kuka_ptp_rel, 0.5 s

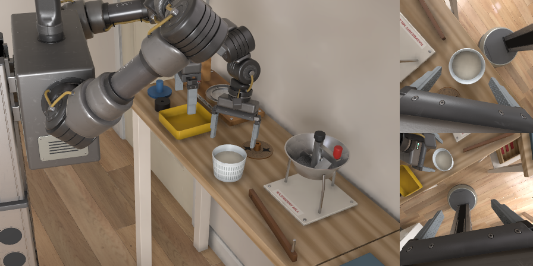R joints 140 28 -97 131 -71 44 -162, 352 -159 328, 0 0 -100, 0 -100 0, 110. L joints 103 -6 -107 72 -67 28 43, 525 -61 114, -14 -18 -97, -79 62 0, 110. Torso joints 754. Base. Camera -11 -1468 1114, 25 80 -55, 96 -27 3

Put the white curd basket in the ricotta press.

R: PTP_REL {A1 -0.02, A2 -0.02, A3 -0.03, A4 -0.06, A5 -0.02, A6 -0.01, A7 -0.07}
L: PTP_REL {A1 -3.16, A2 -0.82, A3 -0.46, A4 0.41, A5 1.41, A6 -3.20, A7 1.01}
